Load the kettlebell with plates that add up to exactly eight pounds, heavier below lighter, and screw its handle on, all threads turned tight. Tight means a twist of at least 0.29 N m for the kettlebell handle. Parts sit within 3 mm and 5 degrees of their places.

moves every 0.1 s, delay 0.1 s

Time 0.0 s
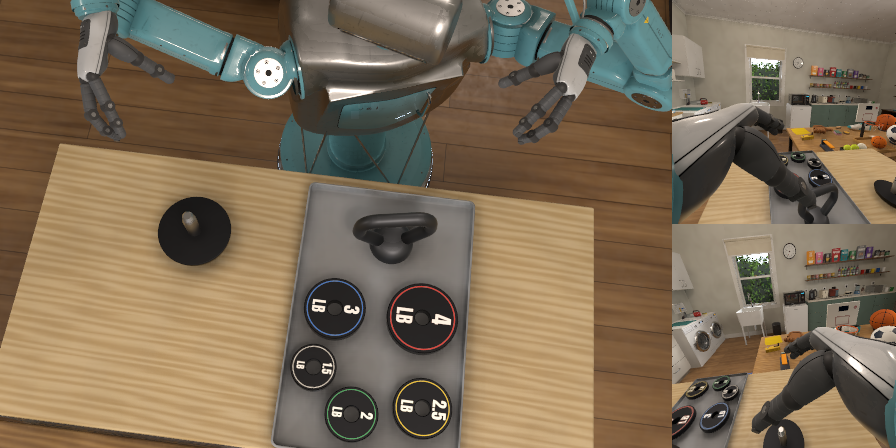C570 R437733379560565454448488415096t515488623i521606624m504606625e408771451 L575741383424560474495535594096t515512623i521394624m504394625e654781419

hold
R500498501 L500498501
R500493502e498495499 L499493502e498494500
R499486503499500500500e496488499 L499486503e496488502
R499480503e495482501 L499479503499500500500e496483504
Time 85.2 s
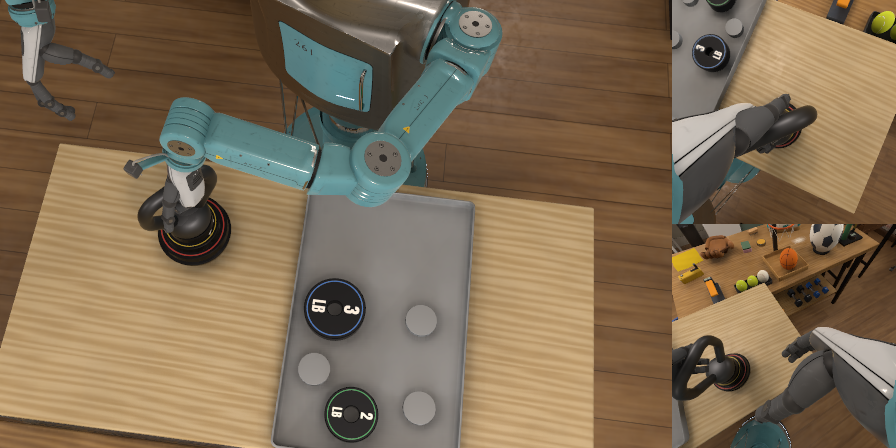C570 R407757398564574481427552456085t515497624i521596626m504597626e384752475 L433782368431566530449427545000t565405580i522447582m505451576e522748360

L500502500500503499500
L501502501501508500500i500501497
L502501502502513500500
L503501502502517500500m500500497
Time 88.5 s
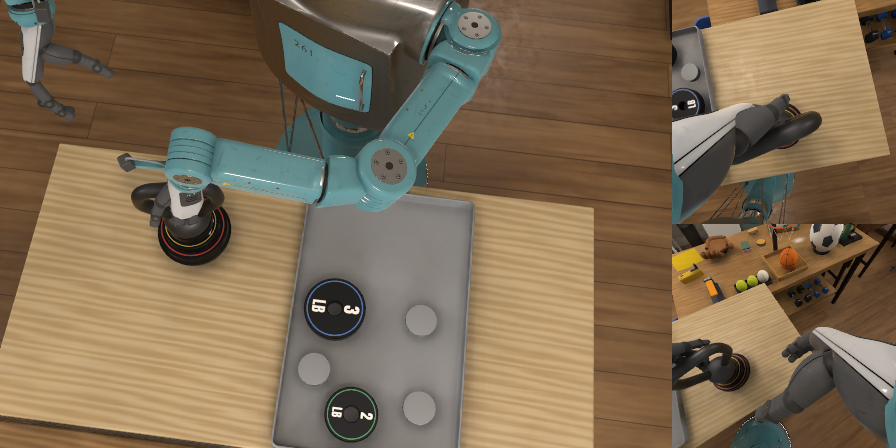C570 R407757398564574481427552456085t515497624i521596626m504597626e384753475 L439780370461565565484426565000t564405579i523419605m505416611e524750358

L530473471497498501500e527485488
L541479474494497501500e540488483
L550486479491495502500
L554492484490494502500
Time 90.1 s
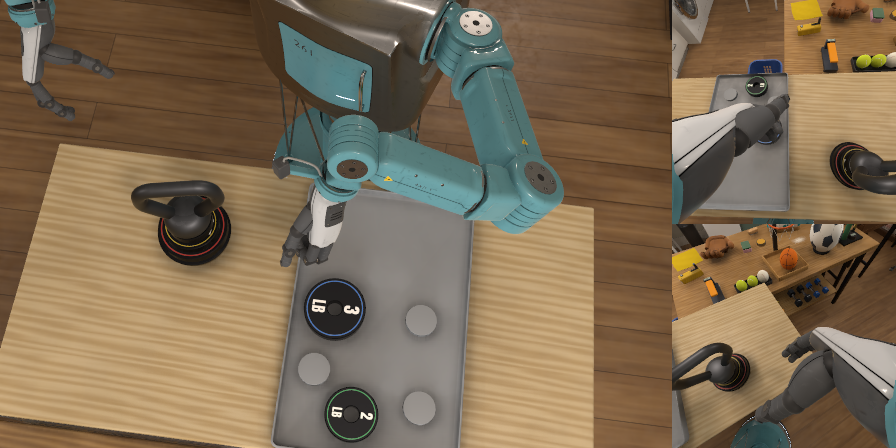C570 R407757398564574481427552456085t515497624i521596626m504597626e384753475 L491765346447577535475446580000t564405579i523419605m505416611e576745348

Ri500501499
Rt517508501i501508498m500504500
Rt546535495i502522492m500518499
Rt557563478i504532484m500538490
Rt537580459i505536475m500545481
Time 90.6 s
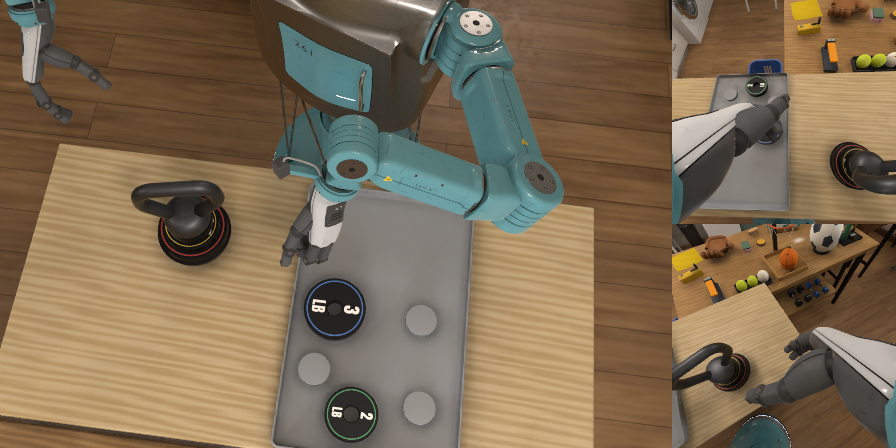C570 R407757398564574481427552456080t548515624i522611621m504609626e384753475 L491765346447577535475446580000t564405579i523419605m505416611e576745348

Rt498575455i504525480m500535480
Rm500517488
Rt484521487i501505495m500505495
Rt490506498i501498503m500491507
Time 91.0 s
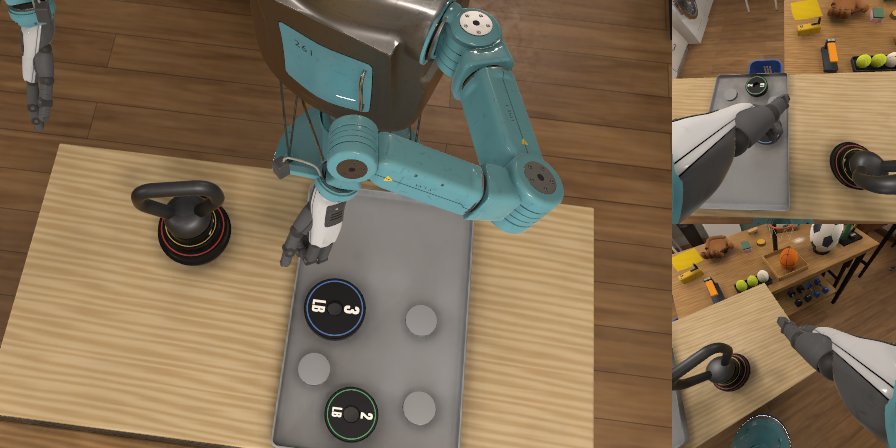C570 R407757398564574481427552456033t563599577i527642599m504651605e384753475 L491765346447577535475446580000t564405579i523419605m505416611e576745348

Rt493495508i502491509m500446522
Rt489487515i502478518m501401498
Rt482480516i501474518m501405455
Rt479483510i500480512m500447439
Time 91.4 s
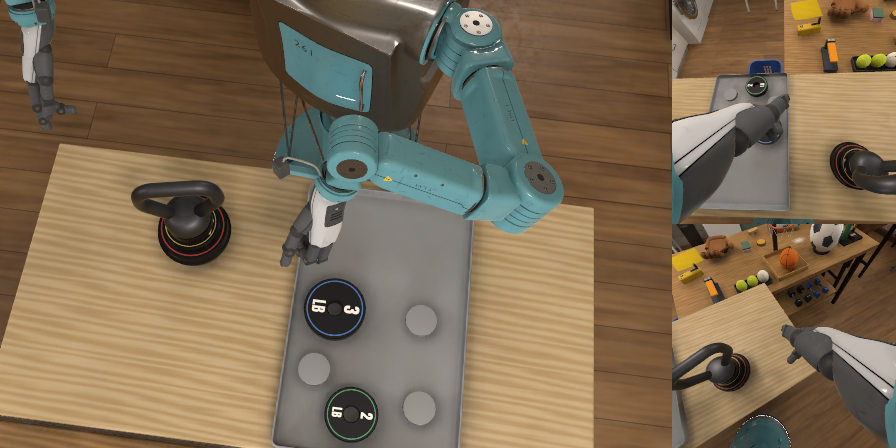C570 R407757398564574481427552456000t551593588i529627612m506569619e384753475 L491765346447577535475446580000t564405579i523419605m505416611e576745348

Ri500488506
Rt494497499i500494503
Rt499497501m500500496
R502500500t500498501
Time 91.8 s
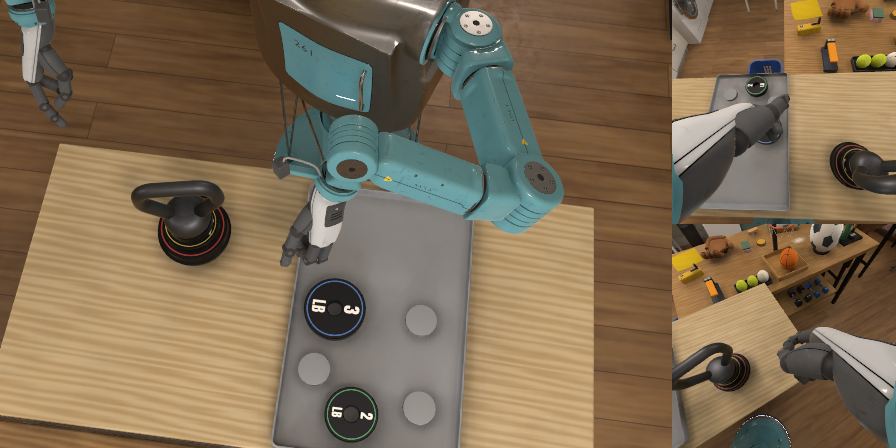C570 R407757398564574481427552456000t533580593i529611621m506540565e384753475 L491765346447577535475446580000t564405579i523419605m505416611e576745348

R509500497
R519500494
R530500490
R539500488
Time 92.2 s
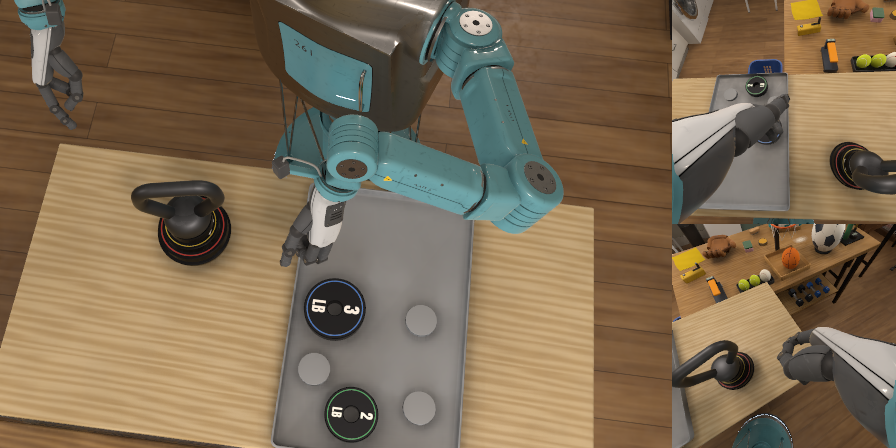C570 R412757396564574481427552456000t533578594i529610622m506540564e384752474 L491765346447577535474446580000t564405579i523419605m505416611e576745348

R546499486
R549499485
R551500485
R551501485
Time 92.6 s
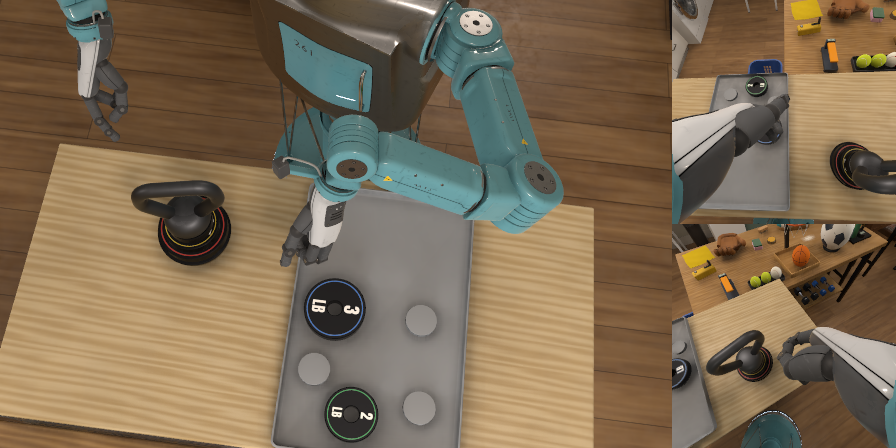C570 R432757391564574481427552456000t533578594i529610622m506540564e386750462 L491765346447577535474446580000t564405579i523419605m505416611e576745348

R550503485e514490466
R547507486e514493469
R536518490e511501477
R525527493
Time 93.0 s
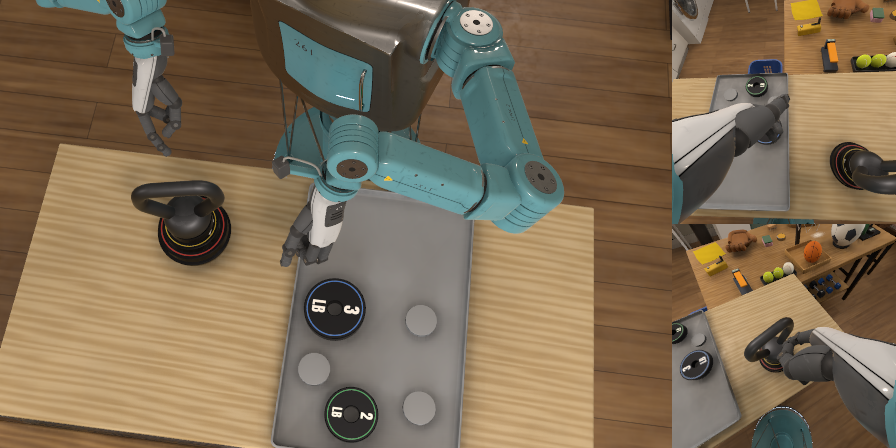C570 R452759385564574481427552456000t533578594i529610622m506540564e392747448 L491765346447577535474446580000t564405579i523419605m505416611e576744348

R518522493
R516511493
R510504495
hold
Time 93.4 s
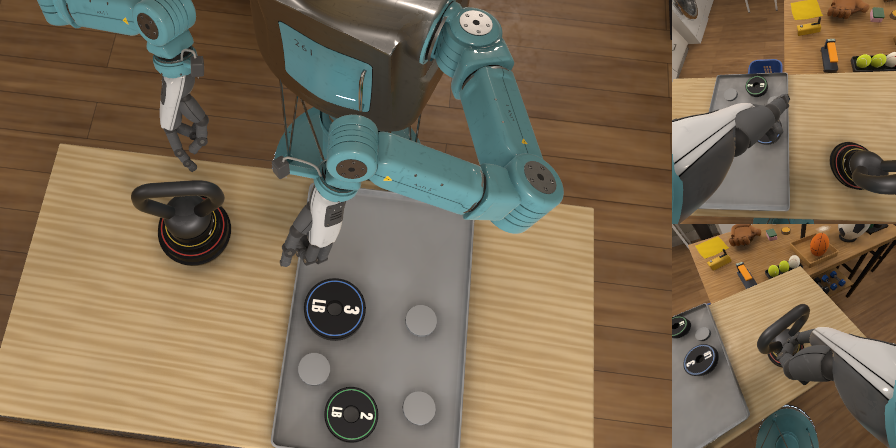C570 R460766382564574481427552456000t533578594i529610622m506540564e395750442 L491765346447577535474446580000t564405579i523419605m505416611e576745348

hold
hold
hold
R506500492
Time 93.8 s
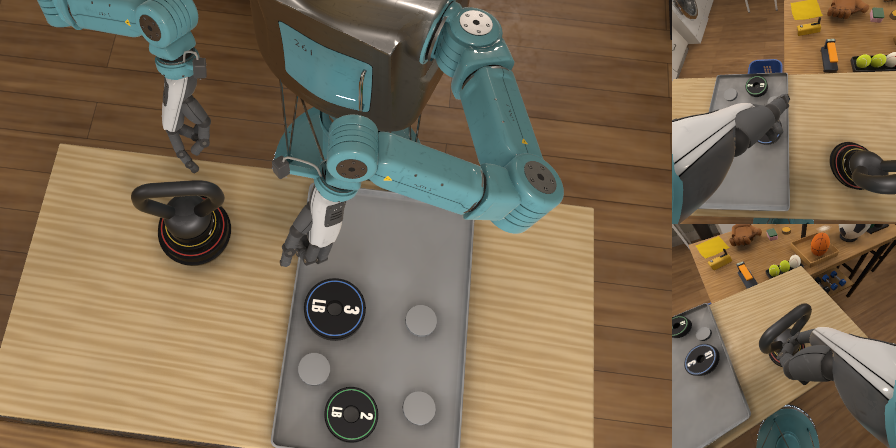C570 R460767382564574481427552456000t533578594i529610622m506540564e395750441 L491765346447577535475446580000t564405579i523419605m505416611e576745348

R512500483
R512500472
R505500464
R488500458
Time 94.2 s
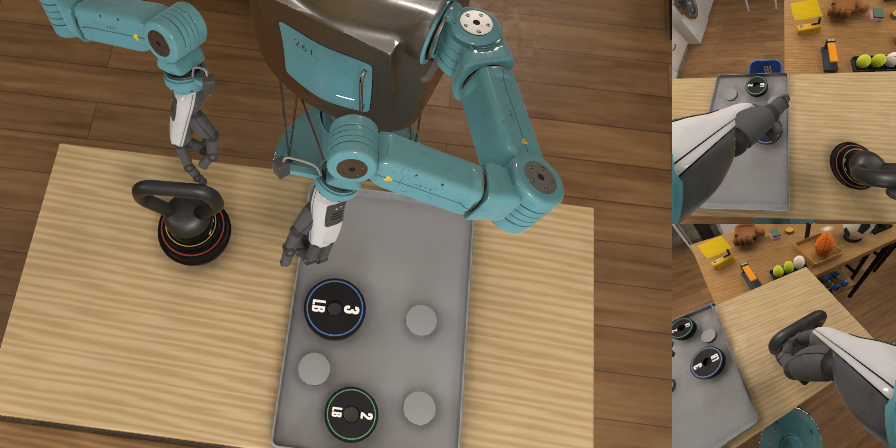C570 R464767374564574481427552456000t533578594i527609622m506540564e399749436 L491765346447577535474446580000t564405579i523419605m505416611e576745348

R470501461i502501499
R452501481
R443501506e477505530
R457501535i501504498
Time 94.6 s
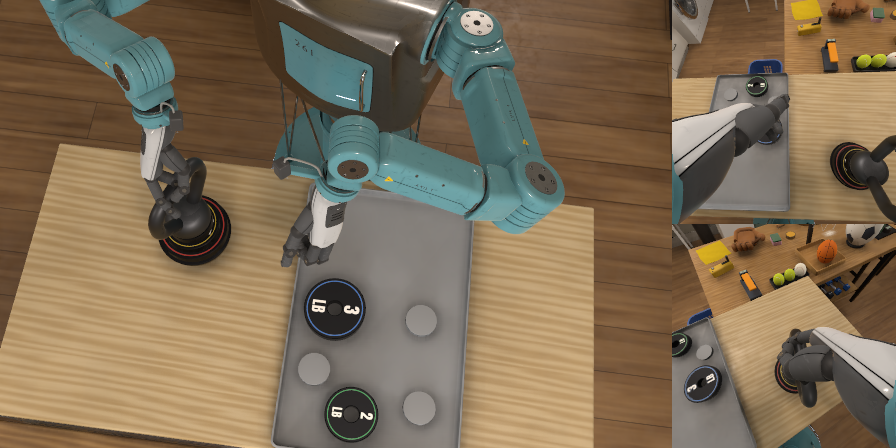C570 R450767362564574482427552456000t533578594i529608622m506540564e401750434 L491765346447577535474446580000t564405579i523419605m505416611e576745348

R482500554i500502499
R517500552i499500500
R543500537i498499501
R555501505i498499501
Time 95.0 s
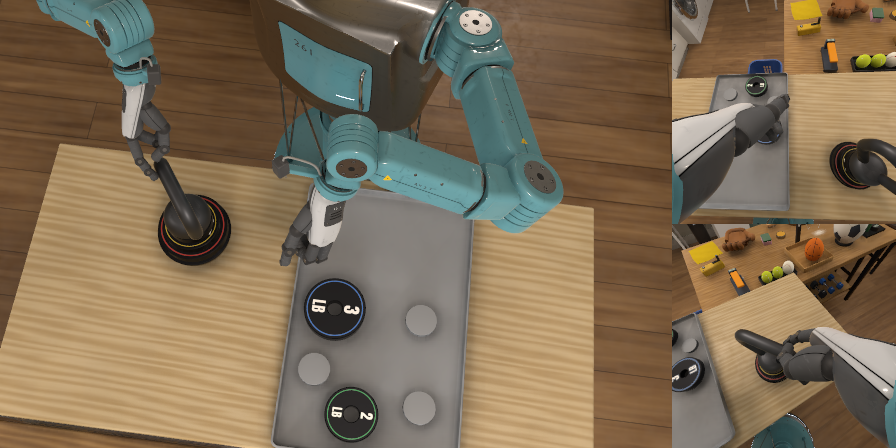C570 R447767381564574480427552456000t533578594i530613620m506540564e391752449 L491764346447577535475446580000t564405579i523419605m505416611e576745348

R552501474
R527501451i499496502e527493460
R497501444e519496475
R464500459i501498501 L499500500
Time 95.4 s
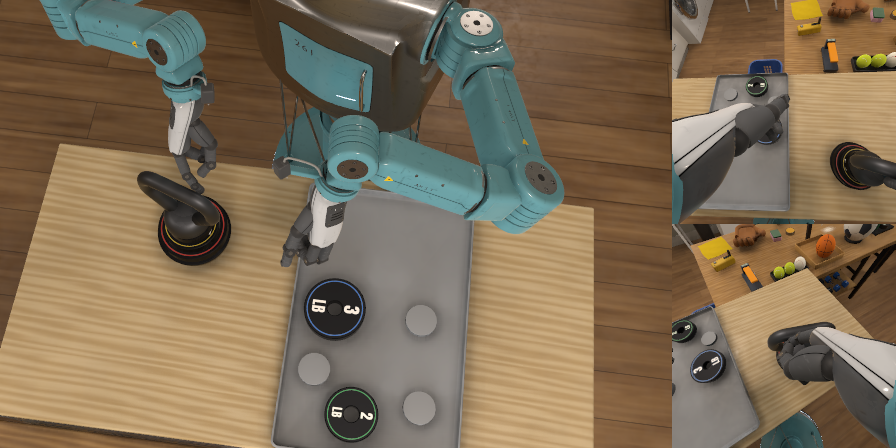C570 R463767369564574481427552456000t533578595i527610622m506540564e400749435 L491765346447577535474446580000t564405579i523419605m505416611e576745348

R445501482
R445501516i501501499
R461501543
R495500555i500502499
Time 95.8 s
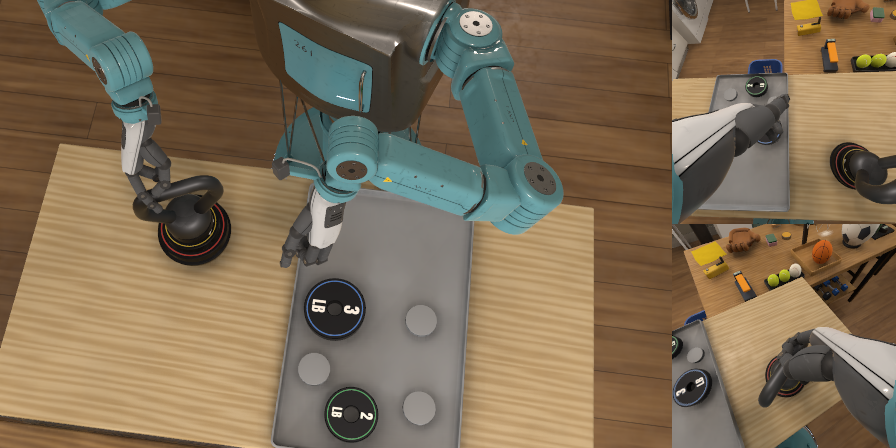C570 R443768367564574481427552456000t533578595i529607622m506540564e396751439 L491765346447577535474446580000t564405579i523419605m505416611e576745348

R526501550i500503499
R549501524e506491490
R556500495i499500500
R542500465
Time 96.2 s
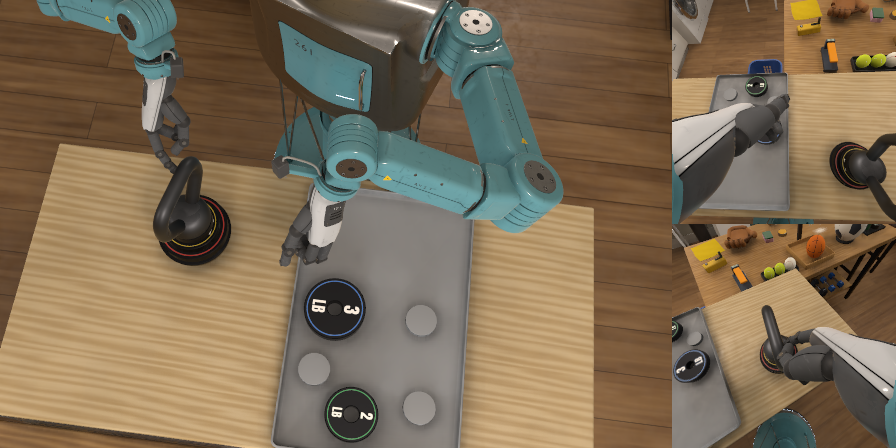C570 R455768382564574480426552456000t533578595i529613620m506540564e392751448 L490764346447577535475446580000t564405579i523419605m505416611e576745348

R518501446i500497501
R484501448
R457501464i501499500
R444501496
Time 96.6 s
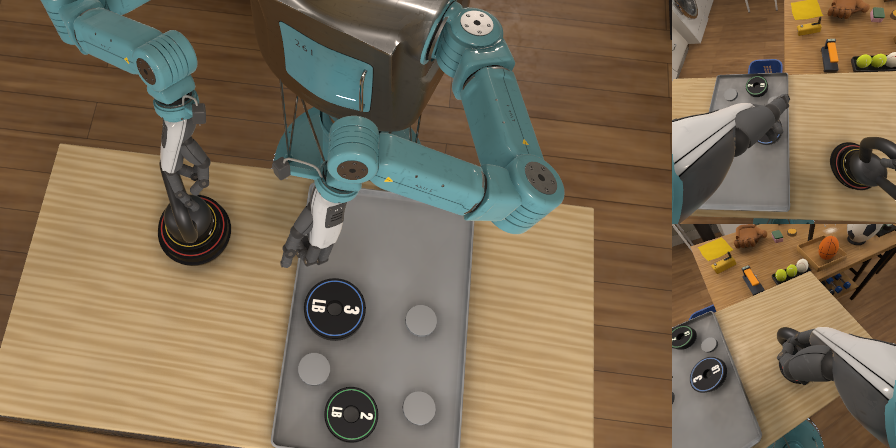C570 R458768363564574482427552456000t533578595i528607622m506540564e402749433 L491765346447577535474446580000t564405579i523419605m505416611e576745348

R448501526i501503499
R475500549e473504545
R505500556e481500537
R536501541e496495509
